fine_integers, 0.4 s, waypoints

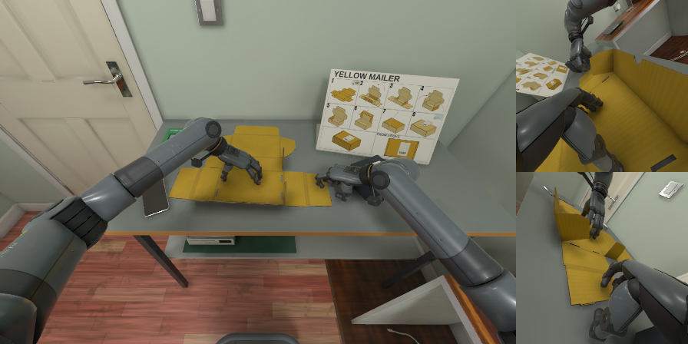R 551 -240 9, 11 12 -99, 67 72 16, 24, tips 17 18 108, 26 74 109, 6 44 75, -13 40 67. L 598 58 16, 3 -4 -100, 5 100 -3, 96, tips 17 13 121, 29 -107 123, 6 -107 125, -18 -107 121. Base. Head 0 47. Camera 124 -1 556, 69 0 -73, 0 -100 0
55117,-23981,933,11235,28577,2301,2435,1711,1807,10791,2645,7402,10907,560,4382,7487,-1311,4032,6685,59808,5760,1606,845,31053,-537,9600,1694,1328,12084,2912,-10654,12325,560,-10737,12460,-1799,-10701,12099,0,0,0,-3,8202

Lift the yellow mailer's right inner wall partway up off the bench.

55486,-23850,490,11249,28629,2249,2404,1717,1788,10792,2655,7411,10912,560,4383,7524,-1312,4032,6719,59693,6456,-742,813,31304,79,8895,1687,746,12233,2903,-10673,12351,560,-8210,12720,-1799,-10703,12099,-4,0,3,-7,8202
